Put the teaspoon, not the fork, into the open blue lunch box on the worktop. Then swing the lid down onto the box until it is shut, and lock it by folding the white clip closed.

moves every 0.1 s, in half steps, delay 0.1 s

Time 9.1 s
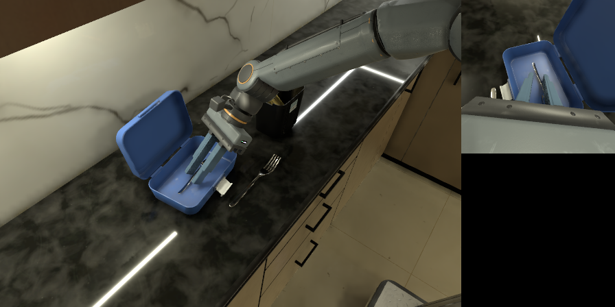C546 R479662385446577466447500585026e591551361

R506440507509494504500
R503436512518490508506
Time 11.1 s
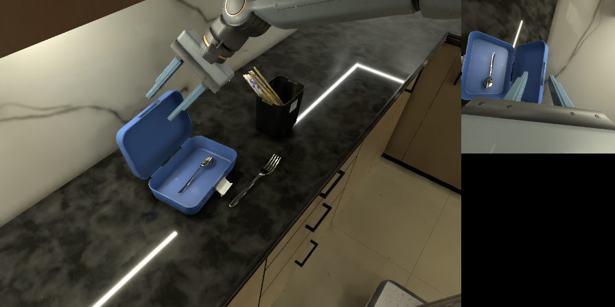C546 R462623403433574493430441542056e596540354

R489512500
R477526498
R469538497
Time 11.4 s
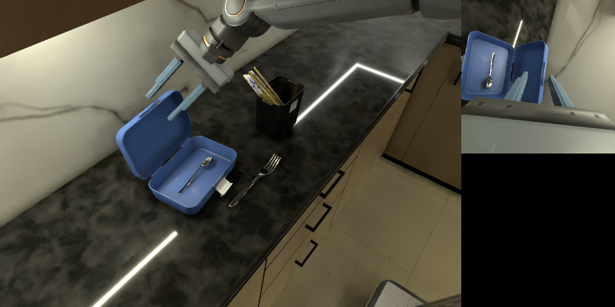C546 R461624403433574493430441542056e594543355

R469536495
R475534493
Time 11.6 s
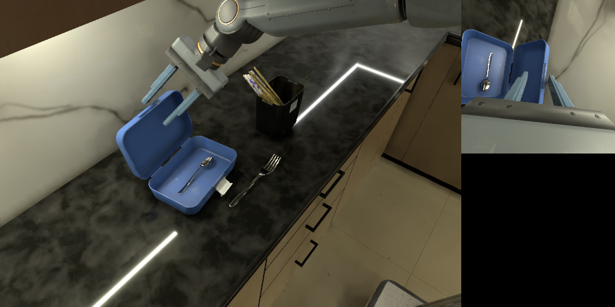C546 R457629402433574493430442542056e591546355

R483528488
R507510484501500503500
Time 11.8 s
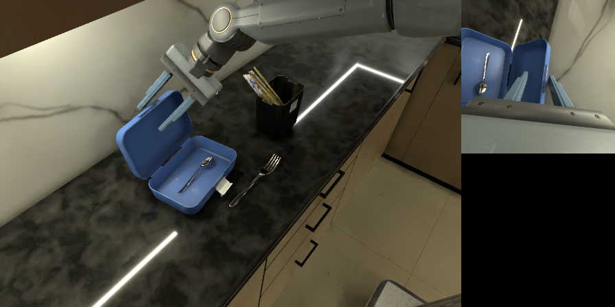C546 R455632401433574493430442542056e589548355

R529496478503498503500
R547490473503498503500
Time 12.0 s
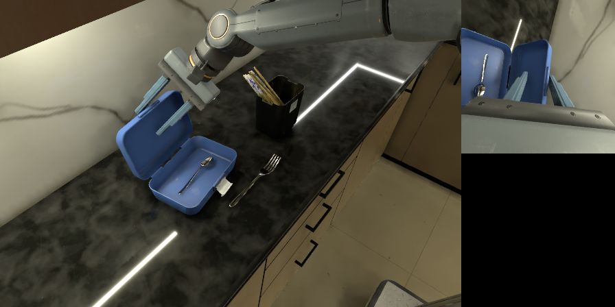C546 R457631399432573493431440541057e592544354

R553492469503500503500
R563498462502500505500
